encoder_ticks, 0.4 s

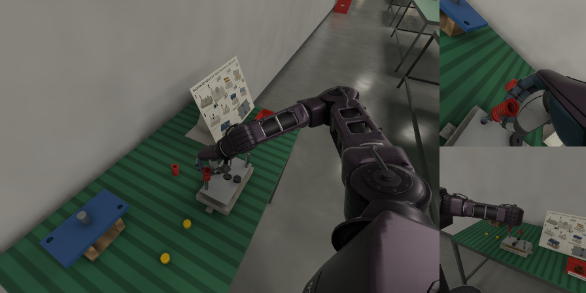R joints 69 81 -89 126 41 -55 64, 431 -296 949, 0 0 -100, 100 -6 0, 20, tips 12 22 104, 20 55 105, 4 54 105, -9 35 47, -18 35 43. Torso joints 716. Base. Camera 226 103 1493, 28 -67 -69, -90 -43 5
2833,2974,1030,3477,2519,1427,2779,20,12,22,104,20,55,105,4,54,105,-9,35,47,-18,35,43,716,0,0,2048

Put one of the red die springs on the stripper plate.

2835,2975,1032,3470,2528,1431,2770,4,14,36,100,19,47,103,4,48,103,-9,36,47,-18,34,43,716,0,0,2048
